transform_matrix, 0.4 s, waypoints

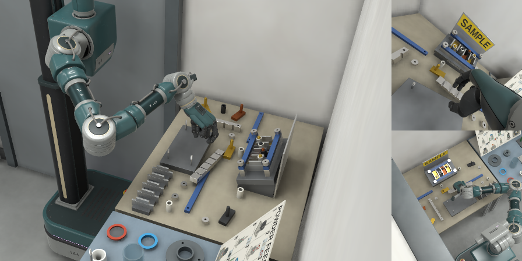R 538 -88 101, -1 -2 -100, 100 -6 -1, 35, tips 15 22 124, 24 72 125, 6 72 125, -10 40 66, -21 39 60. Base. Camera 909 -1338 1170, -24 74 -63, 94 34 5
matrix: 0.056 0.998 -0.009 0.538 0.998 -0.056 -0.022 -0.088 -0.022 -0.007 -1.000 0.101; gripper: 0.035; thumb: 0.015 0.022 0.124; index: 0.024 0.072 0.125; middle: 0.006 0.072 0.125; ring: -0.010 0.040 0.066; little: -0.021 0.039 0.060
base: 0.000 0.000 0.000

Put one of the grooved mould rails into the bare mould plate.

matrix: 0.186 0.980 -0.078 0.574 0.978 -0.191 -0.077 -0.129 -0.090 -0.062 -0.994 0.086; thumb: 0.015 0.021 0.124
